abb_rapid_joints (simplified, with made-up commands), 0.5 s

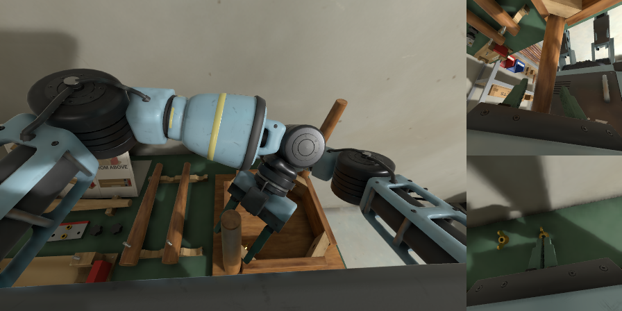R joints 91 11 -94 58 53 -57 -122, 663 -78 32, 44 1 -90, 3 -100 0, 3. L joints 120 -7 -101 92 136 -108 -126, 258 -10 276, -53 53 -66, -71 -71 0, 64. Torso joints 443. Base. Camera 171 -4 614, 66 -3 -75, -5 -100 0
T_ROB_R: MoveAbsJ [91.1,10.7,-93.5,57.7,52.7,-56.8,-121.6], v10, fine, tool0;
T_ROB_R: g_MoveTo 2.9;
T_ROB_L: MoveAbsJ [119.7,-6.9,-101.2,91.8,135.6,-107.9,-125.6], v10, fine, tool0;
T_ROB_L: g_MoveTo 63.7;
Set_torso [443.4];
Set_base [0.0,0.0,0.0];

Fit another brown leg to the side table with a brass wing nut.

T_ROB_R: MoveAbsJ [94.0,12.3,-93.1,60.9,52.1,-66.0,-106.4], v100, fine, tool0;
T_ROB_R: g_MoveTo 0.2;
T_ROB_L: MoveAbsJ [119.8,-6.9,-101.1,91.9,135.7,-107.9,-125.6], v10, fine, tool0;
Set_base [0.1,-0.1,0.0];
